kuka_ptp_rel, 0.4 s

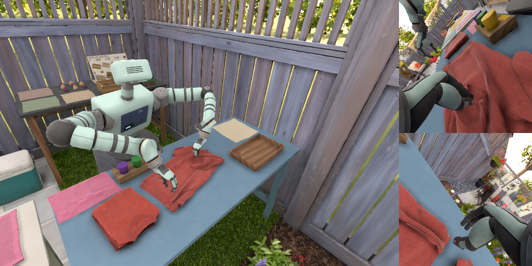R joints 124 71 -112 116 73 -60 103, 593 -182 118, 9 0 -100, 100 4 9, 26, tips 13 20 104, 18 58 105, 3 59 105. L joints 93 72 -83 110 125 -50 -22, 504 130 54, -1 0 -100, -13 99 0, 0, tips 12 -34 104, 18 -41 105, 3 -41 105. Torso joints 130. Base. Camera 1033 -602 775, -49 69 -53, 80 60 4

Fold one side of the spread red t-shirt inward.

L: PTP_REL {A1 -1.92, A2 -2.23, A3 2.22, A4 -5.98, A5 5.90, A6 -4.81, A7 -8.36}
L: GRIP(22.7)
L: SET_thumb({thumb_x -0.2, thumb_y 14.4, thumb_z 0.8})
L: SET_index({index_x 0.1, index_y -13.6, index_z 0.0})
L: SET_middle({middle_x 0.0, middle_y -13.5, middle_z 0.0})
